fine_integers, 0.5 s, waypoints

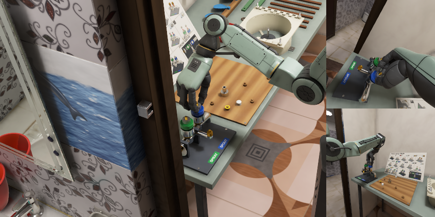R 183 489 145, -4 3 -100, -81 58 5, 17, tips 18 36 149, 32 73 151, 8 72 149, -13 49 79. Camera -1084 283 1347, 71 18 -68, 15 -98 -10
18321,48914,14530,14271,-27726,-695,1678,1832,3638,14873,3153,7277,15056,787,7175,14931,-1345,4886,7878

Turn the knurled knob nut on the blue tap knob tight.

18292,48880,14465,4047,-31088,-813,0,2818,8684,12341,2607,4719,13912,643,4896,13601,-1343,4891,7205
